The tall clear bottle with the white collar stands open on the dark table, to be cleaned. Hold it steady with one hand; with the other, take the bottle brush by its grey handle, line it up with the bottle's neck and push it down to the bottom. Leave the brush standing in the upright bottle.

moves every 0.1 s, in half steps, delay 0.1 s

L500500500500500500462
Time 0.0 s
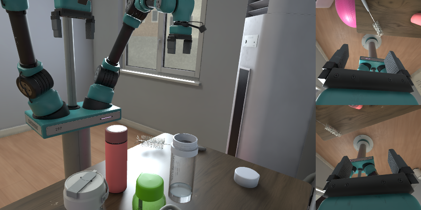C516 R434501434500600499430500429094 L524512503500600499429499429094

R509510506501496498500 L504508499502498501500
R525526517500492494500 L511522497501496502500
R545548526499486487500 L522538495503494505500
R562566533499480479500 L530550496505490505500
R576580535498478468500 L537566493507486506500
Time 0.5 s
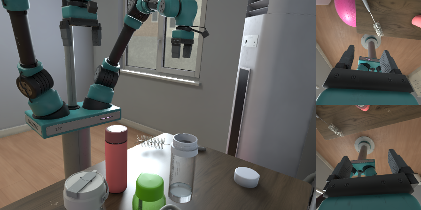C516 R443511439509600499438505422094 L528519502497600502433499426058

R580584534496480460500 L541572492506484508500
R586588527494482453500 L544580489506482508500
R586586519491484448500 L544582491504480507500
R584584512488488445500 L544582491504480507500
R579580505486494444500 L544580491502480507500
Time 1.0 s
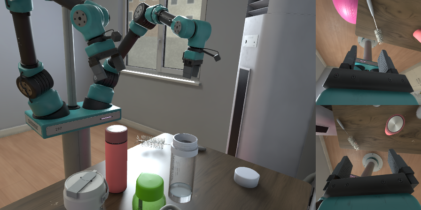C516 R466534446551586497458522412094 L540541500488599506447499415056

R565566498488498453500 L536568491502482507500
R540540496489502470500 L522542495501488504500
R527526493491504481500 L514528495499492502500
R524524496493502481500 L513526497500494500500
R524526496493502481500 L513528497501494502500
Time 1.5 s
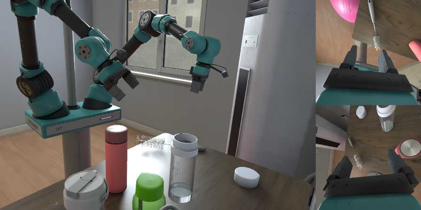C516 R479546445573567490465525410094 L546553498484599505457498410056

R522524495492502483500 L513524497501492502500
R534534490485506477500 L520540495499488502500
R552552483478512465500 L529564491501484504500
R562564475471516459500 L537582491500478506500
R560560470467518460500 L534584490500476506500
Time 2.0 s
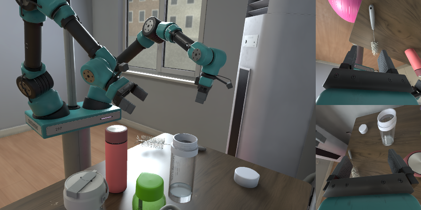C516 R490558441587542475464519409094 L553567496479598504470497405056

R557556465465522462500 L534586490501476504500
R551554462464526464500 L530588489501478504500
R548550461462528465500 L527590493500478506500
R542544457463528467500 L519588493500478506500
R541542455465530468500 L514586493502480507500
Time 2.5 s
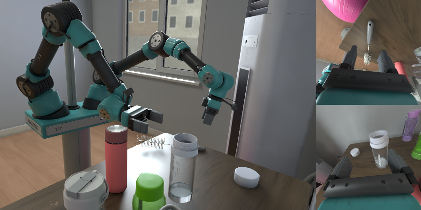C516 R504572431585500447447503415094 L561592493473596500492497400056

R537534454467530468500 L503574497503486505500
R532530457474524474500 L498560499503492505500
R525524461486516484500 L494540498503496505500
R518516472494510492500 L494524498
hold
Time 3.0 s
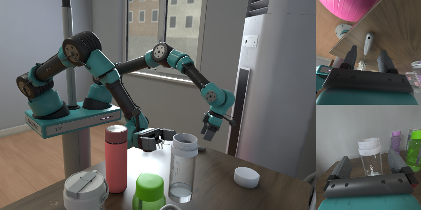C516 R512579420571473434432500427094 L561606493469595500500500400056

R501500498501500498500 L499502502
R500500500
hold
R502502499 L498502499
R508508494 L494508498
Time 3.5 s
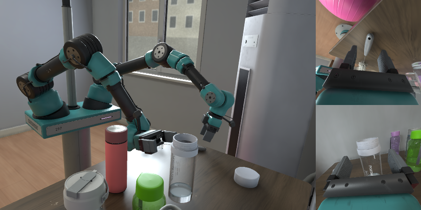C516 R512579420570472434432500427094 L560606493469595500499500400056

R516514486 L490518497
R527520476 L486530498
R535520468 L484538500
R541516461 L484542500
R539512463 L484540500500500500488
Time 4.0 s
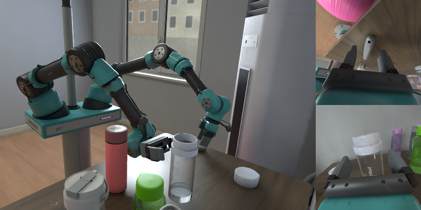C516 R520584413570472434432500427094 L557615492469595500499500400056

R533510469 L487532501
R525504478 L492524500
R516502486 L496516501
R508500492 L498510499
L498504499
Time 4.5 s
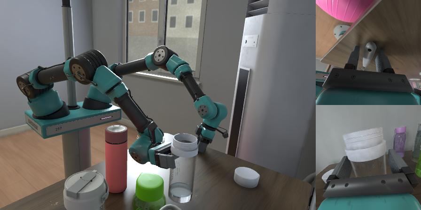C516 R526585407570472434432500427094 L555621492469595500499500400044

R502500499
hold
hold
R499500502500500500483 L500500500500500500468
hold
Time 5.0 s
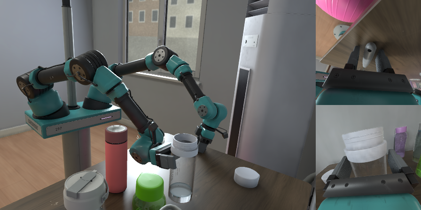C516 R527585407570473434432500427088 L554621492469595500499500400043

R500500500
hold
hold
R500500500500500500493
R500500500500500500504 L500486500501502498500
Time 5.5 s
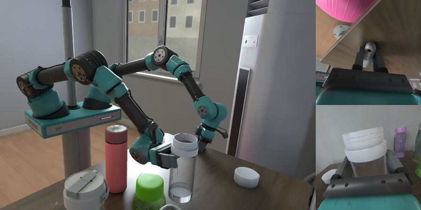C516 R527585407570473434432500427082 L554621492469595500499500400023

L500460500499502496500
L501430498499504487500
L499404496504510478500
L497390489505514472500
L496384482503516466500
